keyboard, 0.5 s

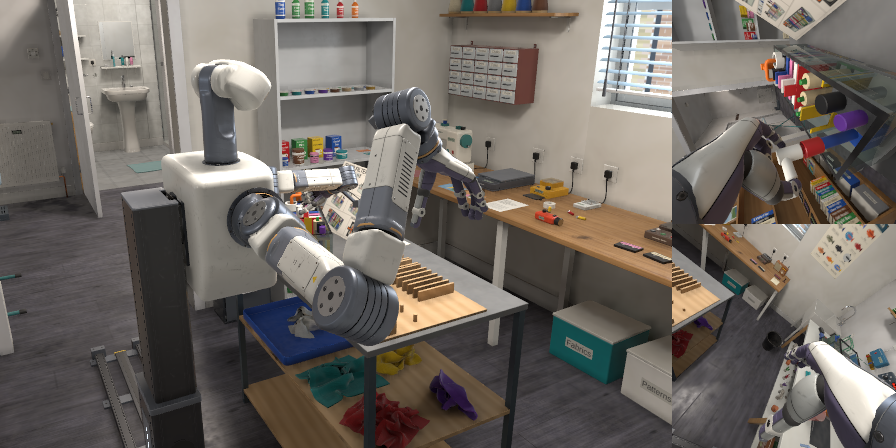R 189 344 1037, 0 100 0, 88 0 48, 96, tips 15 -12 123, 21 106 124, 4 106 125, -13 107 122, -28 104 102. L -127 653 2060, -79 60 -12, 13 -3 -99, 34, tips 16 -13 124, 15 -80 125, 7 -45 62, -10 -43 56, -22 -42 51. Base. Camera 869, 0 33 95, 100 1 0

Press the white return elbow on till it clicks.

L> r28 s4 i1 l7 z11 thumb -1 7 0 index 0 -8 0 middle 0 1 10 ring 0 2 7 little -1 0 3
